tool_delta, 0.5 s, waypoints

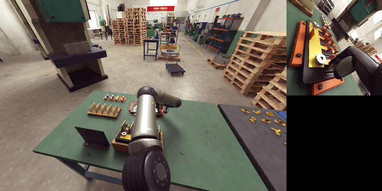R 115 577 575, -22 96 16, -62 -26 74, 0, tips 18 37 67, 15 39 104, 5 36 63, -8 34 56. Base. Head -80 38. Camera 1458, 0 61 79, 100 0 0

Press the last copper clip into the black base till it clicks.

R502508469502500501500t500500500i500502500m500500500r500500500 B500500500 E501500
